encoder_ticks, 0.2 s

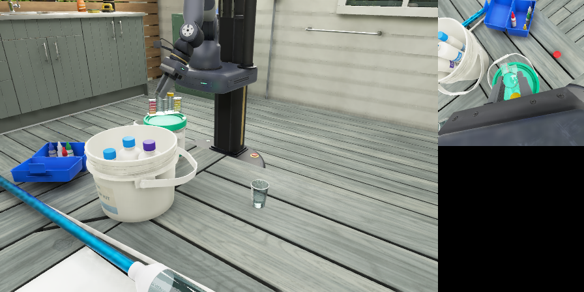R joints -31 37 115 -78 27 -55, 456 118 240, 51 -22 -83, -38 -92 1, 29. Torso joints 374. Camera 1178 876 527, -74 -52 -43, -58 81 2
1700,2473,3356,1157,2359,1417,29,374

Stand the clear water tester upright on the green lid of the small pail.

1701,2477,3352,1154,2359,1418,21,374
